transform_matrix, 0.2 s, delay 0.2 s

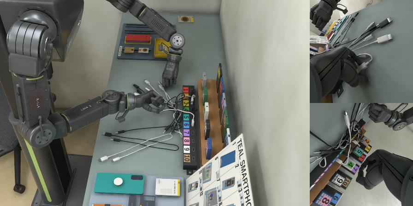R 430 -33 115, 91 -39 -14, 39 92 0, 0, tips 14 33 90, 16 42 91, 5 37 57, -8 35 50, -18 33 46. L 423 228 -3, 3 -2 -100, 25 97 -1, 5, tips 14 -27 90, 15 -53 91, 6 -36 62, -8 -34 55, -18 -33 50. Base. Camera 492 -991 1109, -7 70 -71, 99 11 0
right matrix: -0.128 0.390 0.912 0.430 0.050 0.921 -0.387 -0.033 -0.990 -0.003 -0.137 0.115; gripper: 0.000; thumb: 0.014 0.033 0.090; index: 0.016 0.042 0.091; middle: 0.005 0.037 0.057; ring: -0.008 0.035 0.050; little: -0.018 0.033 0.046
left matrix: -0.967 0.253 0.034 0.423 0.253 0.967 -0.016 0.228 -0.037 -0.007 -0.999 -0.003; gripper: 0.005; thumb: 0.014 -0.027 0.090; index: 0.015 -0.053 0.091; middle: 0.006 -0.036 0.062; ring: -0.008 -0.034 0.055; little: -0.018 -0.033 0.050
base: 0.000 0.000 0.000

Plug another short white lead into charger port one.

right matrix: -0.128 0.390 0.912 0.431 0.050 0.921 -0.387 -0.033 -0.991 -0.004 -0.137 0.115; thumb: 0.014 0.034 0.089; index: 0.017 0.040 0.090; middle: 0.005 0.037 0.056
left matrix: -0.967 0.254 0.034 0.423 0.254 0.967 -0.015 0.229 -0.037 -0.005 -0.999 -0.004; gripper: 0.001; thumb: 0.015 -0.030 0.089; index: 0.016 -0.047 0.089; middle: 0.006 -0.036 0.060; ring: -0.008 -0.034 0.053; little: -0.018 -0.033 0.048
